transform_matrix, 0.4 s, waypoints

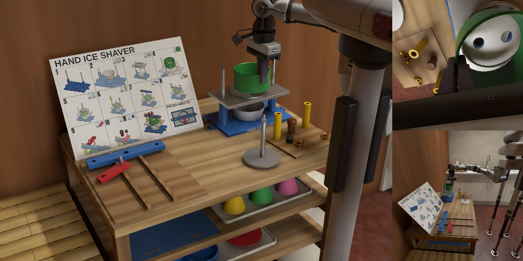R 749 -65 169, 0 1 -100, 100 4 0, 4. Camera -430 697 740, 80 -36 -47, -43 -90 -2
matrix: -0.038 0.999 -0.005 0.749 0.999 0.038 0.005 -0.065 0.005 -0.004 -1.000 0.169; gripper: 0.004

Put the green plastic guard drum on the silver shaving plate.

matrix: -0.048 0.999 -0.003 0.764 0.999 0.048 -0.002 -0.063 -0.002 -0.003 -1.000 0.163; gripper: 0.000
